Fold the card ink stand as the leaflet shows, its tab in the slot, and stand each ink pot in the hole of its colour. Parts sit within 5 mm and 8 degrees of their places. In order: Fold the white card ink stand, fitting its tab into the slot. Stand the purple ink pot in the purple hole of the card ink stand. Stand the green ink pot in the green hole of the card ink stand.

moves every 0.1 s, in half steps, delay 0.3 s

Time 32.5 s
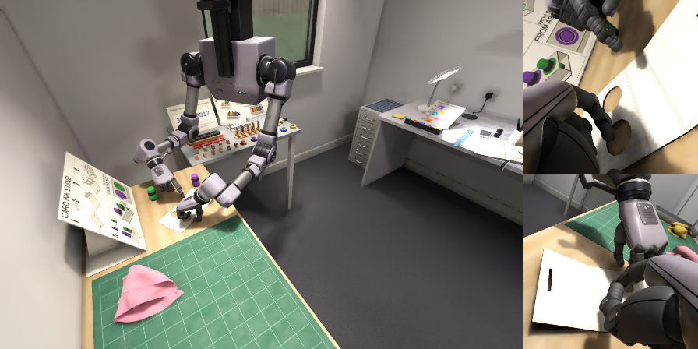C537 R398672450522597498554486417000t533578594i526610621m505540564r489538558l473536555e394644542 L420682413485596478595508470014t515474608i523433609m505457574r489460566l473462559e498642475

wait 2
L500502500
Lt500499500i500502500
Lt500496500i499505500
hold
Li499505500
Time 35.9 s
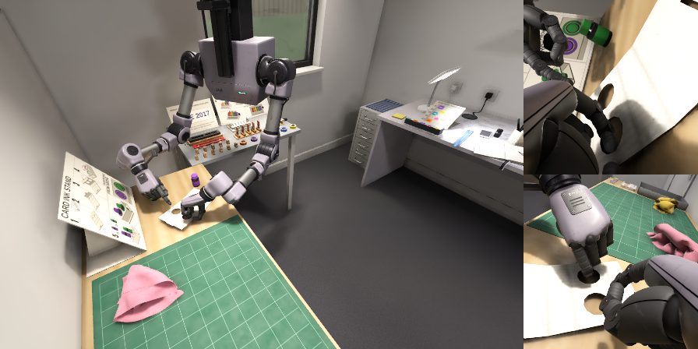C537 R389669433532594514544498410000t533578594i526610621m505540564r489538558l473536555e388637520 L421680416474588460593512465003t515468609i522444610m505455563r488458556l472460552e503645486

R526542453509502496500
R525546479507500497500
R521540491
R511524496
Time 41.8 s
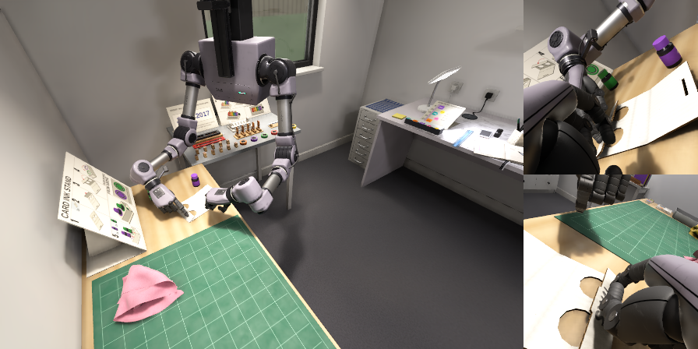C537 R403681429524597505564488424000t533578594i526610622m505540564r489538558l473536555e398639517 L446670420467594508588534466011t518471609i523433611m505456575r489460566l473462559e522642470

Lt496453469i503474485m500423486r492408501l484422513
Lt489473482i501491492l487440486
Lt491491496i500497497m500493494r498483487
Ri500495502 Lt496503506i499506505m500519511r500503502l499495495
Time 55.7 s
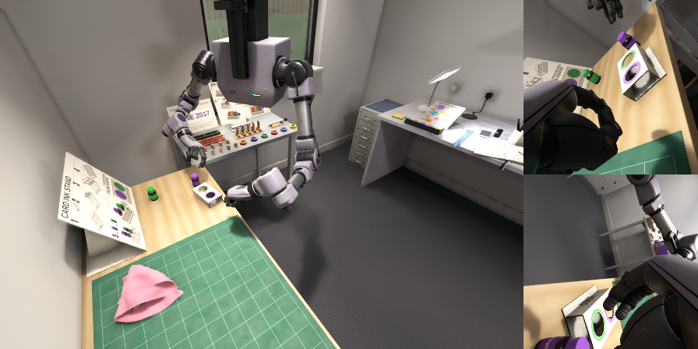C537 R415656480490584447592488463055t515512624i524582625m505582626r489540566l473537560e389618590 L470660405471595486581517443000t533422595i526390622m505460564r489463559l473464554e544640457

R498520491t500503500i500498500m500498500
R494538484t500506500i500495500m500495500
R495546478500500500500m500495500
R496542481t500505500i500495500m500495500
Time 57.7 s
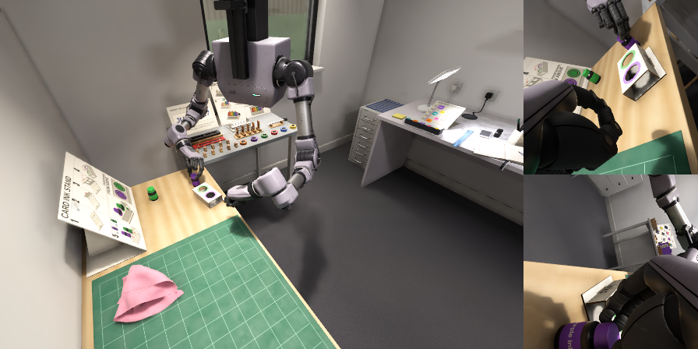C537 R413668475490584447593488464026t515525625i522564626m505567626r489540566l473537560e402630584 L470660405471595486581517443000t533422595i526390622m505460564r489463559l473464554e544640457

Rt502517496i500494498m500492497
Rr500500497
Ri499493498m500491497r500500497l500500498
Rl500500498
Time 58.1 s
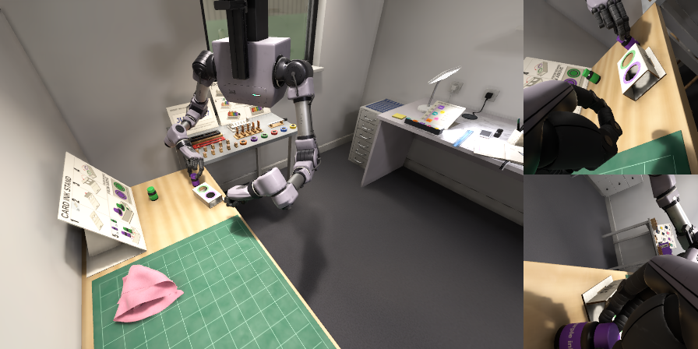C537 R413668475490584447593488464023t515526624i522564625m505565626r489540564l473537557e402630584 L470660405471595486581517443000t533422595i526390622m505460564r489463559l473464554e544640457

Rt501515496r500500497l500500498
Rl500500498
R500496500r500501497l500501498
R500476500
R502454499
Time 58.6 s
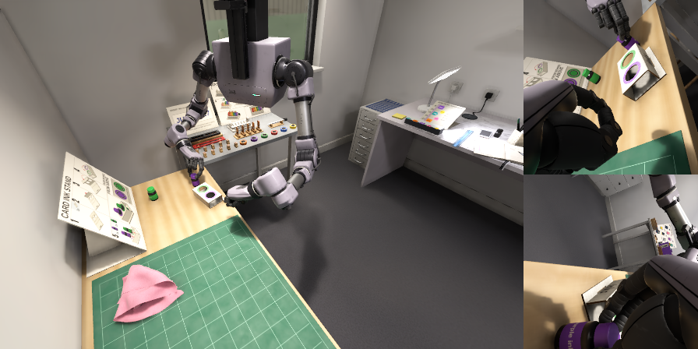C537 R413668475490584447593488464023t515526624i522563625m505565626r489540560l473537555e402630584 L470660405471595486581517443000t533422595i526390622m505460564r489463559l473464554e544640457

R506438491r500501498l500501498
R518434477
R538452452
R558478428
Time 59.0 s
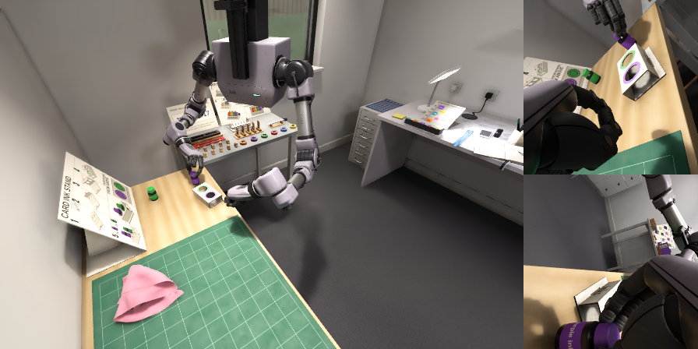C537 R414662474490584447593488464023t515526624i522563625m505565626r488541558l473538553e397628584 L470660405471595486581517443000t533422595i526390622m505460564r489463559l473464554e544640457

R570494414
R570498414
R564498421
R558500428
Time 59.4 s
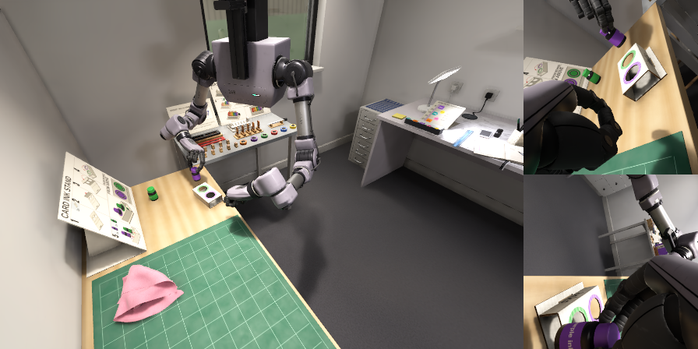C537 R422654463490584447593488464023t515526624i522563625m505565626r488542556l472539551e414642565 L470660406471595486581516443000t533422595i526390622m505460564r489463559l473464554e544640457

R543510449
R523518471
R508516492
R502508499
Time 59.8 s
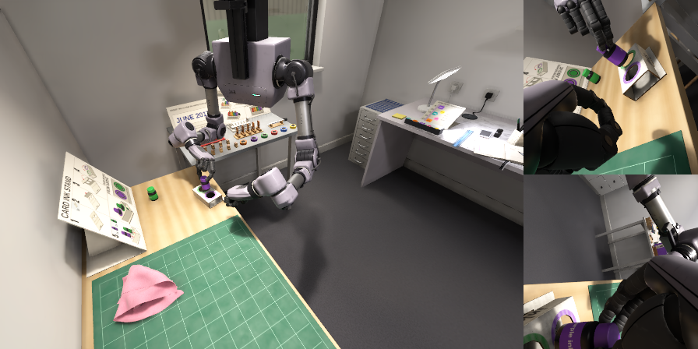C537 R435654447490584447593488464023t515526624i522563625m505565626r488542556l472539551e438648546 L470660405471595486581516443000t533422595i526390622m505460564r489463559l473464554e544640457

hold
hold
R500508502
R501518502
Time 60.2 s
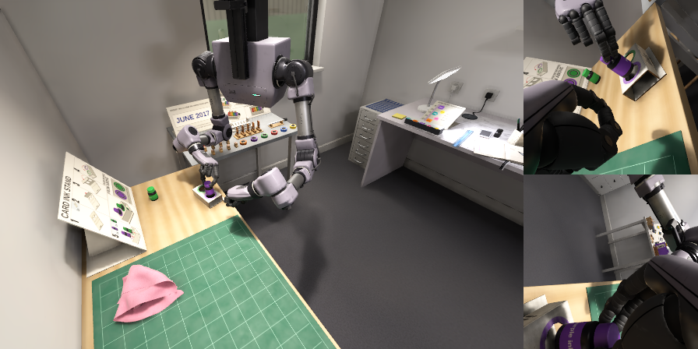C537 R437657445490584447593488464023t515526624i522563625m505565626r488542556l472539551e440648545 L470660405471595486581516443000t533422595i526390622m505460564r489463559l473464554e544640457

R502526500
R502530500
R500532500
R501532502
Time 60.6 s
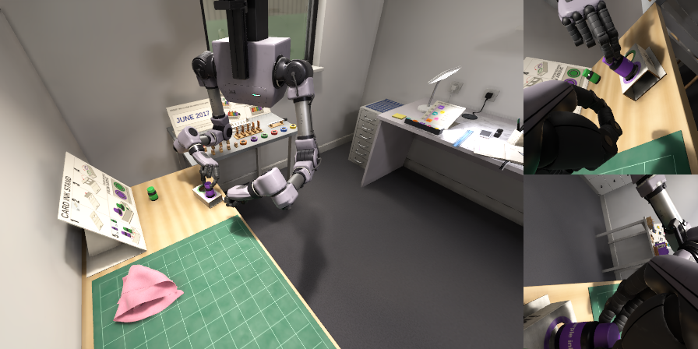C537 R438660445490584447593488464023t515526624i522563625m505565626r488542556l472539551e441647546 L470660405471595486581517443000t533422595i526390622m505460564r489463559l473464554e544640457

R500524500
R500516500t501512497i500495499m500494498r500501500l500501500
R500508500t500504499i500498499m500498499
Rt500499500i500501500m500501500r500499500l500499500
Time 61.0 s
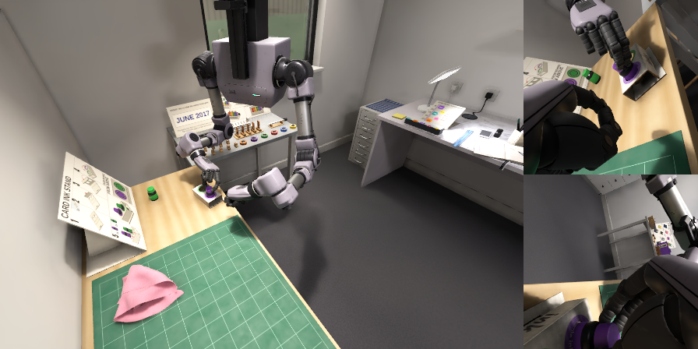C537 R438666445490584447593488464023t515526624i522563625m505565626r488542556l472539551e442647548 L470660405471595486581517443000t533422595i526390622m505460564r489463559l473464554e544640457

Rr500499500l500499500
Rt500499500i500501500m500501500
Ri500501500
Rt500497500i500503500m500503500
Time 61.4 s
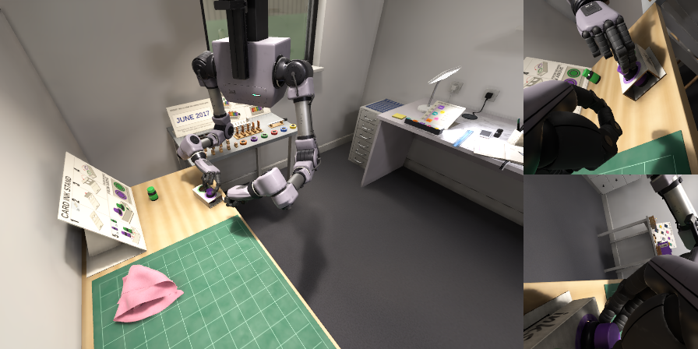C537 R438668445490584447593488464026t515525625i522564625m505566626r488542556l472539551e442647549 L470660405471595486581517443000t533422595i526390622m505460564r489463559l473464554e544640457

Rt500494500i501507500m500508499r500499503l500500502
Rt500496500m500506499r500499505l500499505
Rr500499505l500498505
R500498500t500501500i500502500r500499506l500499505
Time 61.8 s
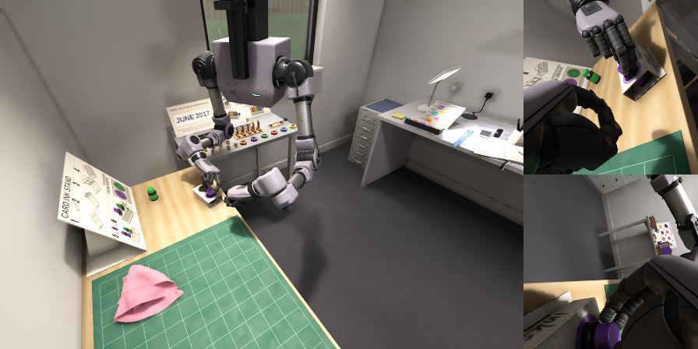C537 R438668445490584447593488464032t515522625i522568625m505570626r488541557l473539551e442647549 L470660405471595486581517443000t533422595i526390622m505460564r489463559l473464554e544640457

R501482506t500497500i500504500m500503500r500500505l500500504
R501464515t500499500i500502500m500501500r500500504
R496452524t500496500i500505500m500504500
R487450528t500494500i501507500m500506500
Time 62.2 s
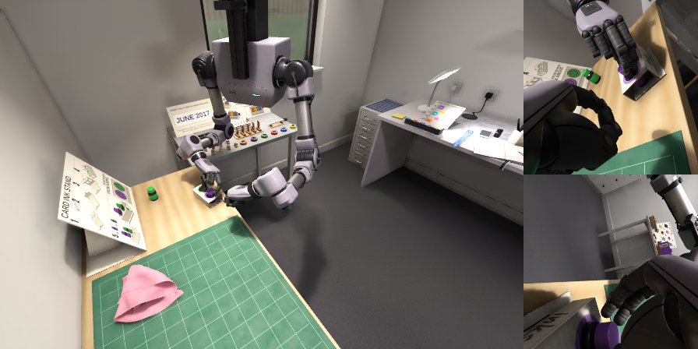C537 R438665446490584447593488464041t515519624i523574625m505575625r489540565l473538559e442647549 L470660405471595486581517443000t533422595i526390622m505460564r489463559l473464554e544640457

R459456527500498500500t500493500i501507500m500507500
R427468524500494500500
R404484516500492500500
R397498510500492500500
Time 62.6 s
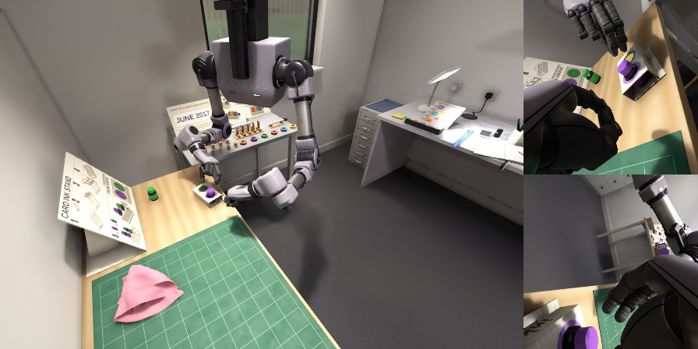C537 R433656452491584446593488465053t515513625i524581625m505581625r489540566l473538559e434647552 L470660405471595486581516443000t533422595i526390622m505460564r489463559l473464554e544640457

R395504508500494500500
R398504507500494500500
R396504506500492502500
R397506509500492502500
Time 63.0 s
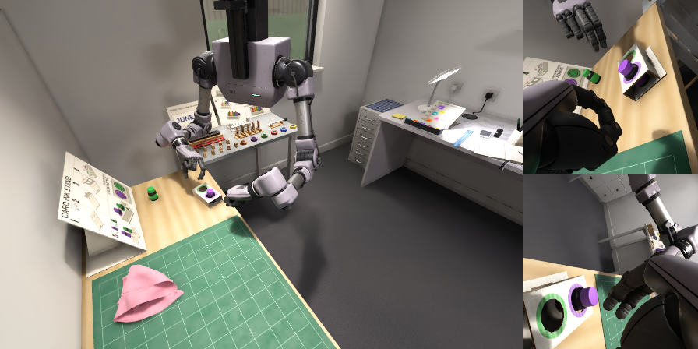C537 R414655454494584446595488470056t514512624i524582625m505583625r489540566l473538559e405642557 L470660405471595486581517443000t533422595i526390622m505460564r489463559l473464554e544640457

R397506509500494502500
R397506509500494502500
R400504507500494500500
R408504507500494500500
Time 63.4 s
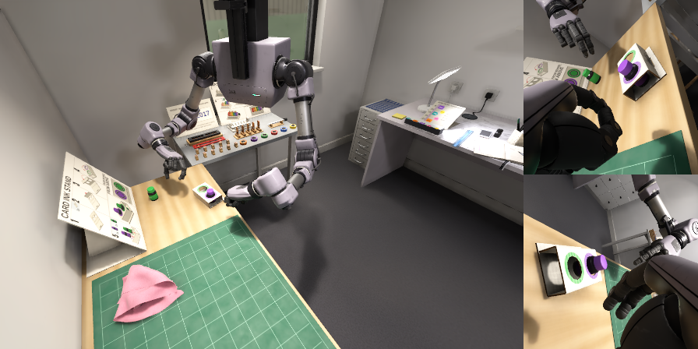C537 R393656456497584446596488475056t514512624i524582625m505583625r489540566l473538559e388633559 L470660405471595486581517443000t533422595i526390622m505460564r489463559l473464554e544640457

R427504505500494502500
R450504504
R473502502501498502500
hold
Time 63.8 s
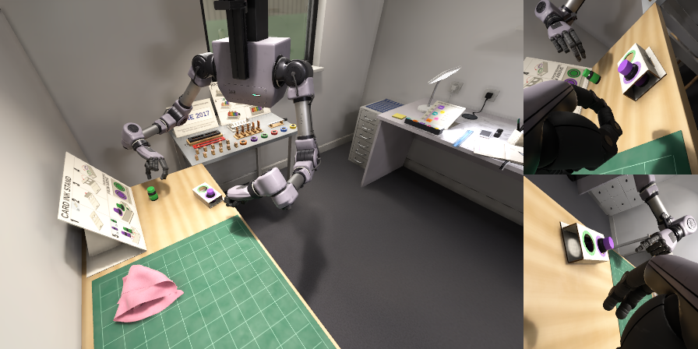C537 R374656457500584445597487480056t514512624i524582625m505583625r489540566l473538559e379627556 L470660405471595486581517443000t533422595i526390622m505460564r489463559l473464554e544640457

hold
hold
R498520491t501504500i500498500m500498500
R495540485t501507500i500495500m500495500
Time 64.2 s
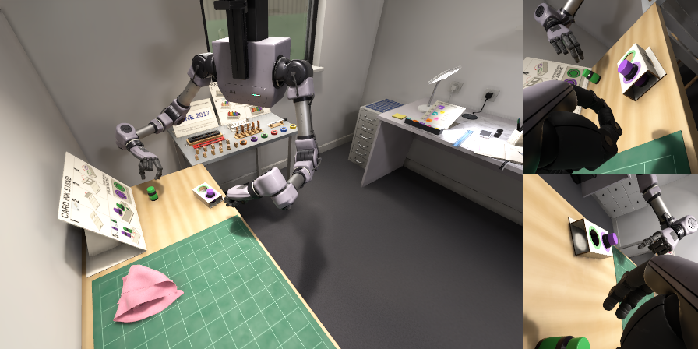C537 R370656457499584446597488481056t514512624i524582625m505583625r489540566l473538559e377626555 L470660405471595486581517443000t533422595i526390622m505460564r489463559l473464554e544640457

R496546481
R496542483t500505500i500495500m500495500
R498534483i500496500m500495500
R499526485t500503500i500498500m500498500
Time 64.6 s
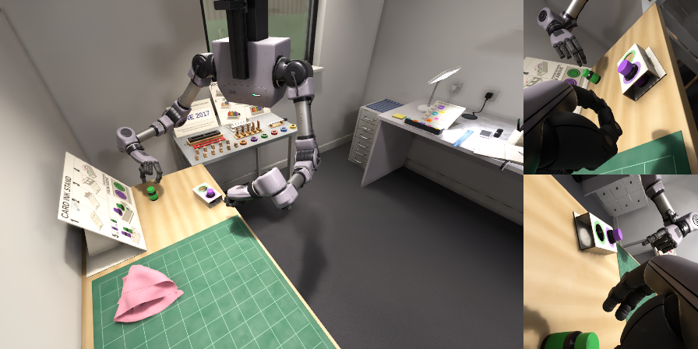C537 R369664454499584446597488481045t515518625i523578625m505578625r489540566l473538559e380629551 L470660405471595486581516443000t533422595i526390622m505460564r489463559l473464554e544640457

R500514492t499500500
R499504498t500502500i500499500m500499500
Rt500499500
Rt500501500
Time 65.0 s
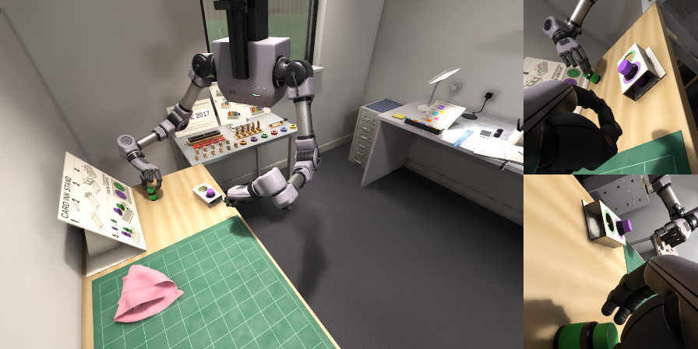C537 R369668452499584446597488481040t515520625i523575625m505575625r489540566l473538559e382631547 L470660405471595486581516443000t533422595i526390622m505460564r489463559l473464554e544640457

Rt500505500i500496500m500496500
Ri500495500m500495500
Rt500505500
Rt500505500i500496500m500495500
Rt500505500i500496500m500495500
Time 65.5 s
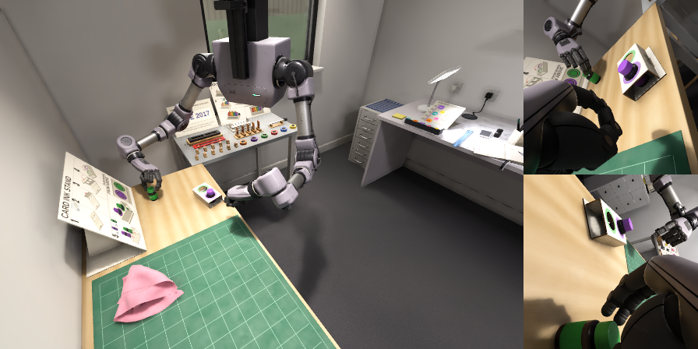C537 R369668452499584446597489481032t515524625i523571625m505571625r489540566l473538559e382631547 L470660405471595486581517443000t533422595i526390622m505460564r489463559l473464554e544640457

Rt500505500i500496500m500498500
Rt500500499i500495500m500501500
Ri500495500
Rt500506499i500499500m500496499
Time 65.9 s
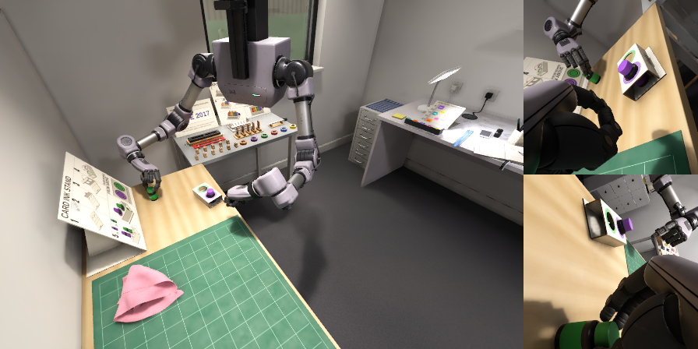C537 R369668452499584446597489481026t515527625i522566626m505569626r489540566l473538559e382631547 L470660405471595486581517443000t533422595i526390622m505460564r489463559l473464554e544640457

Rt501513497i500498498m500494498r500500498l500500498
Rt501514497i500497498m500494498r500500497
Rt501512497l500500497
Ri500495499m500494498r500500497
Rm500493498r500500497l500500498
Rl500500498
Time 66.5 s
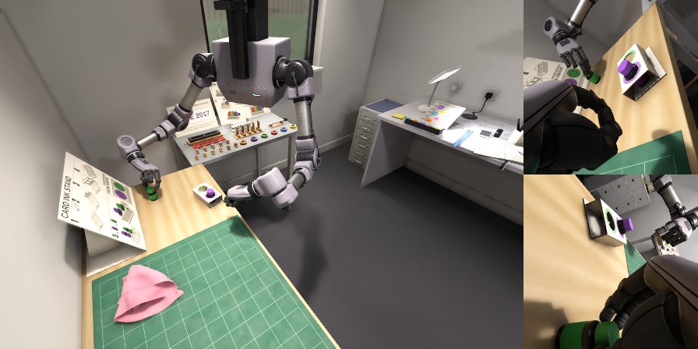C537 R369668452499584446597489481023t515529624i522566625m505568625r489540564l473538558e382631547 L470660405471595486581517443000t533422595i526390622m505460564r489463559l473464554e544640457

Rt501512497r500500497l500500498
R500496500l500501498
R500478500r500501497l500501498
R502456500t502513497l500501498
R508438500i500495499r500501498l500501498
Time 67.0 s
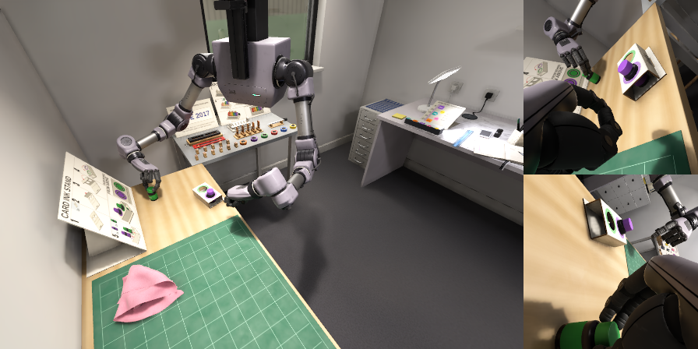C537 R369668452499584446597489481023t515529624i522565625m505568625r489540559l473538554e382631547 L470660405471595486581517443000t533422595i526390622m505460564r489463559l473464554e544640457

R522436501t501514496m500492497r500501499
R555454503t501514496i499493498r500501499l500501499
R585476506r500501499
R601494508
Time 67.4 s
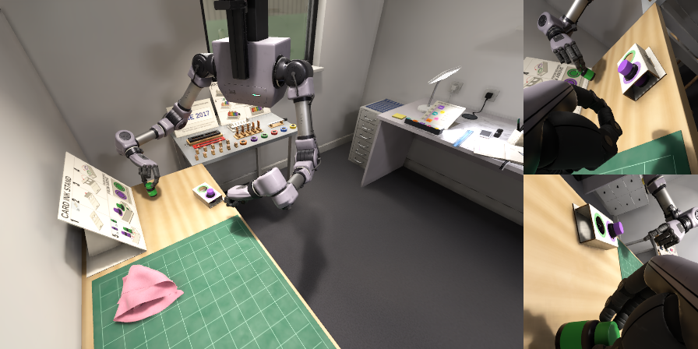C537 R370659452499584446597489481023t516529624i522566625m505568626r488541557l472539552e379628549 L470660405471595486581517443000t533422595i526390622m505460564r489463559l473464554e544640457

R607498507
R605500506
R605500506
R605500506
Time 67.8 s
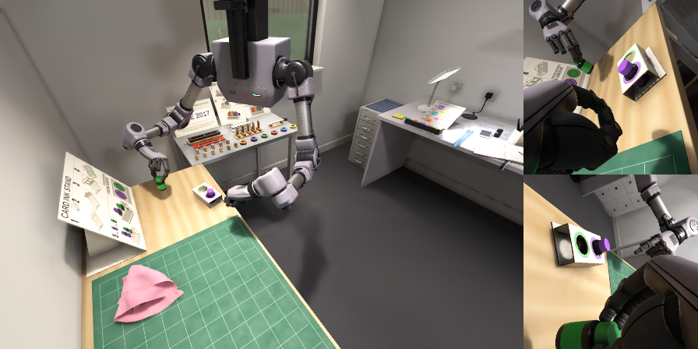C537 R390654453498584446597489480022t515529624i522565625m505568625r488543556l472540551e386633554 L470660405471595486581517443000t533422595i526390622m505460564r489463559l473464554e544640457

R605500506
R598500505
R589502505
R563510505
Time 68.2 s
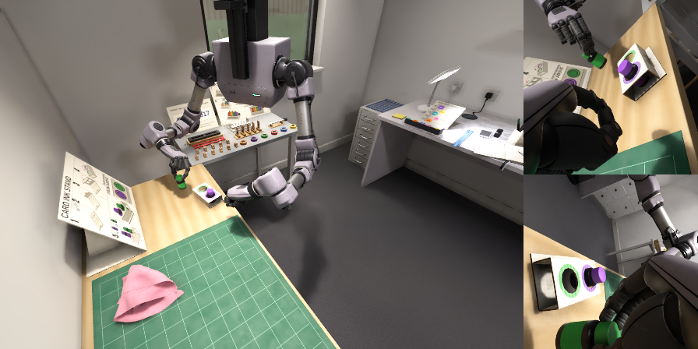C537 R410654454498584446597489480022t515529624i522565625m505567625r488543556l472540551e401641554 L470660405471595486581516443000t533422595i526390622m505460564r489463559l473464554e544640457

R532520503
R512516501
hold
R500500500
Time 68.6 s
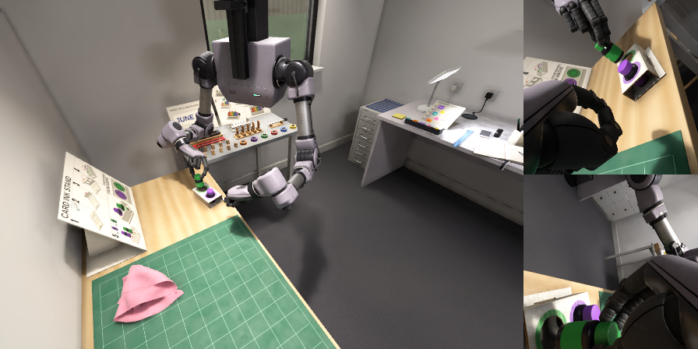C537 R426656455499584446597489481022t515529624i522565625m505567625r488543556l472540551e416645554 L470660405471595486581516443000t533422595i526390622m505460564r489463559l473464554e544640457

hold
hold
R498506501
R495514505
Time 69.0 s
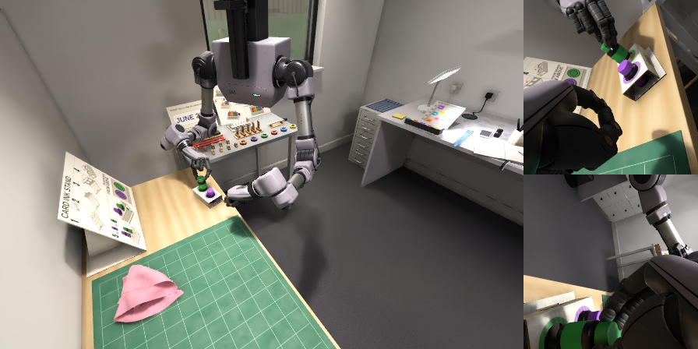C537 R427657455499584446597489481022t515529624i522565625m505567625r488543556l472540551e418646554 L470660405471595486581517443000t533422595i526390622m505460564r489463559l473464554e544640457

R495526505
R499532504
R502534500t500514496i500494499m500492497
R502532500
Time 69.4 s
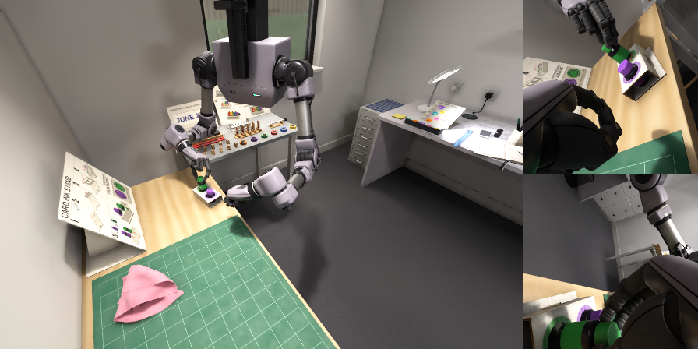C537 R426659456499584446597489481022t515529624i522565625m505567625r488543556l472540551e417645556 L470660405471595486581517443000t533422595i526390622m505460564r489463559l473464554e544640457

R500526500
R500518500t500511497i500495499m500494498
R500510500t500504499i500499499m500498499
Rt501500500i500501500m500501500
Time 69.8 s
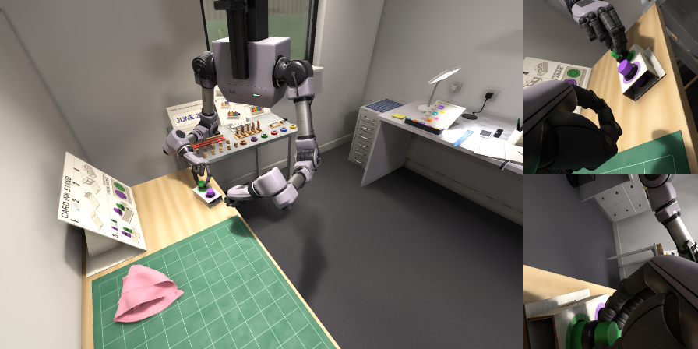C537 R426667456499584446597489481022t515529624i522565625m505568625r488543556l472540551e420645557 L470660405471595486581517443000t533422595i526390622m505460564r489463559l473464554e544640457

Rt501499500
Ri500501500
Rt500499500i500501500m500501500
Rt500497500i500503500m500503500
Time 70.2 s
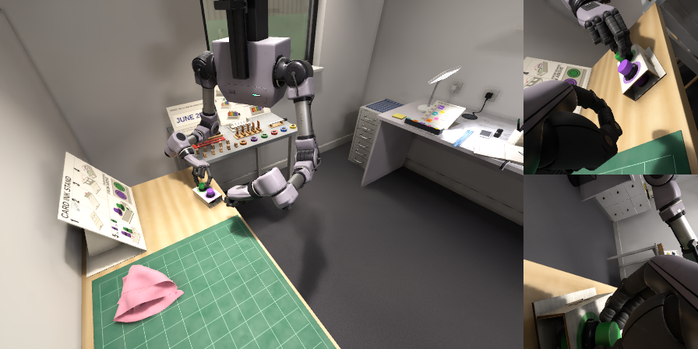C537 R426668456499584446597489481025t515528624i522566625m505569626r488543556l472540551e420645558 L470660405471595486581517443000t533422595i526390622m505460564r489463559l473464554e544640457

Rt500492500i501506500m500506500r500499503l500499502
Rt500494500r500498506l500498505
Rm500502500r500498508l501498506
R500496500m500499500l500499505
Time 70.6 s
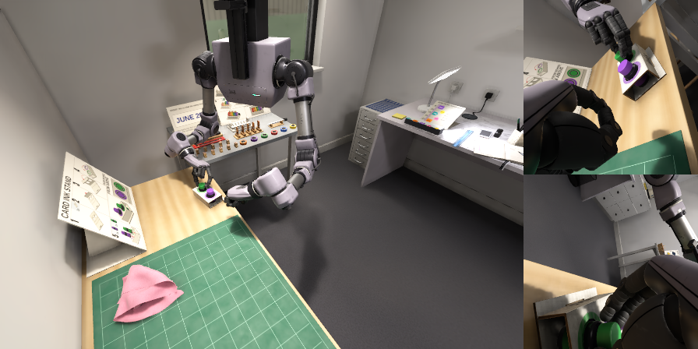C537 R426668456499584446597489481032t515524624i522570625m505572626r488542556l472540551e421645558 L470660405471595486581517443000t533422595i526390622m505460564r489463559l473464554e544640457

R501484506t500496500i500504500m500502500r500500504l500500503
R499470514m500502500l500500502
R492462525t500497500r500500502
R480460532
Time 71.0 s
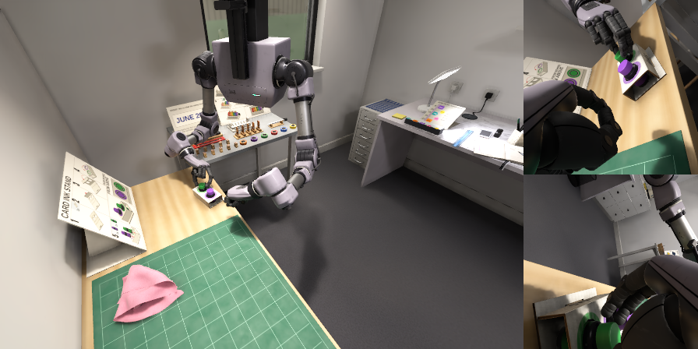C537 R426666457499584446597489481041t515519624i523575625m505575626r489540564l473538558e420645558 L470660405471595486581517443000t533422595i526390622m505460564r489463559l473464554e544640457

R465460543
R451462550
R445464557
R448466554
